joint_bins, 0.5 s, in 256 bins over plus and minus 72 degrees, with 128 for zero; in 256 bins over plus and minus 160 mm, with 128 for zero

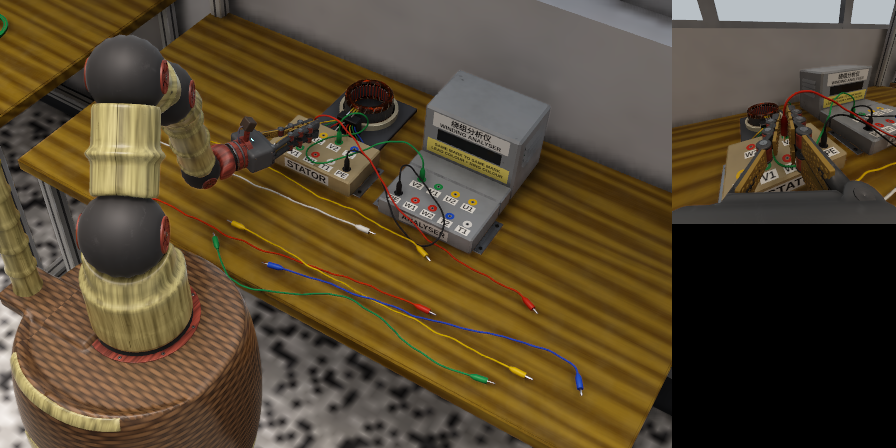R joints -31 43 81 32 -125 71 -17, 738 170 138, 93 -35 -9, -36 -93 -3, 10. Torso joints 398. Base. Camera -552 -735 1511, 57 37 -73, 55 -84 1

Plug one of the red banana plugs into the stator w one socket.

130 144 122 120 123 133 129 0 128 128 128 128
